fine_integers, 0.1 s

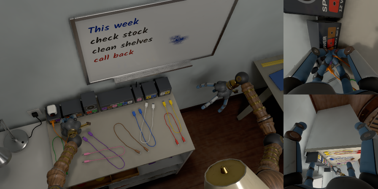R 744 -404 94, 9 49 -87, -59 73 35, 195, tips 0 -110 179, 109 0 179, 0 109 179, -109 0 179. L 868 540 55, 79 10 -61, -34 -75 -56, 3, tips 0 16 176, 8 3 172, -3 -6 172, -18 -3 177. Base. Camera 66 357 1755, 44 -17 -88, -29 -96 4
74389,-40383,9431,-8441,26921,6726,19540,0,-10962,17891,10938,2,17899,1,10944,17896,-10942,2,17898,86840,53984,5532,-23798,8213,-11138,257,0,1633,17648,787,346,17194,-321,-585,17177,-1817,-316,17723,0,0,0

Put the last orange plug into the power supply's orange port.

74388,-40384,9435,-8441,26917,6727,19540,0,-10955,17894,10935,2,17900,1,10935,17900,-10935,2,17900,86870,53977,5594,-23781,8230,-11169,0,0,1733,17648,787,346,17094,-321,-685,17177,-1817,-217,17723,0,0,0
